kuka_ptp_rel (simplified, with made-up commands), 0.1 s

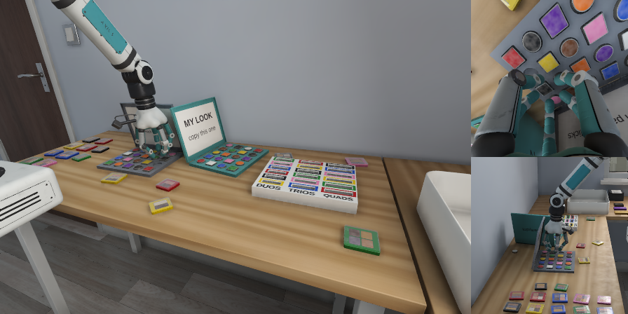R joints 7 20 120 -2 36 -2, 525 -61 45, 7 -3 -100, 100 -5 7, 38, tips 0 -28 147, 26 -9 146, 16 21 146, -16 22 146, -26 -8 147. Torso joints 531. Base. Camera -115 -586 333, 86 33 -38, 34 -94 -4

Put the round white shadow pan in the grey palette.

PTP_REL {A1 -3.25, A2 -0.34, A3 0.42, A4 -0.39, A5 0.05, A6 3.55}
GRIP(38.6)
